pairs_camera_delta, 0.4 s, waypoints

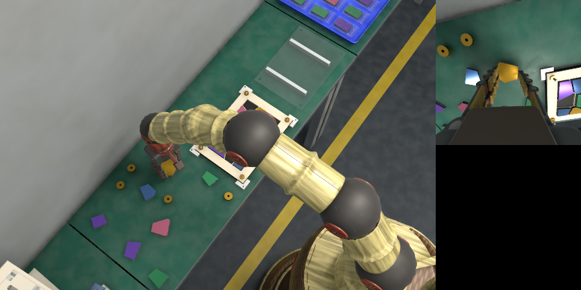R -150 65 1588, 4 39 92, 74 -64 24, 48. Base. Camera 1520, -3 -39 -92

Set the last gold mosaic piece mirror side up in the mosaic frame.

position x=+63 y=-53 z=-13 rotation rx=-1.3 ry=-12.4 rz=-28.6 grip=-4 | base forward=+0 left=+1 turn_left=+0.0
